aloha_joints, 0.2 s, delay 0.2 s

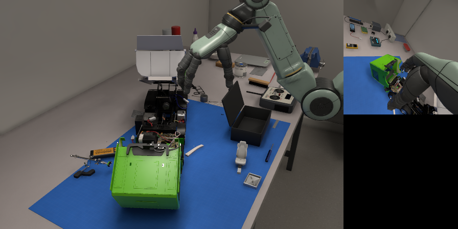R joints 33 47 102 21 -114 -16, 651 -275 368, 1 1 -100, 100 -5 1, 108, tips 20 -8 149, 27 119 150, 5 120 150, -16 121 145. Torso joints 711. Camera 939 462 720, -21 -84 -49, -97 25 -2
[0.580, 0.820, 1.778, 0.358, -1.997, -0.279, 0.94, 0.020, -0.008, 0.149, 0.027, 0.119, 0.150, 0.005, 0.120, 0.150, -0.016, 0.121, 0.145, 0.711]

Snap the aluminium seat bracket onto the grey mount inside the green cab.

[0.673, 0.623, 1.902, 0.358, -1.913, -0.187, 0.66, 0.020, 0.010, 0.149, 0.027, 0.102, 0.150, 0.005, 0.103, 0.150, -0.016, 0.103, 0.145, 0.711]
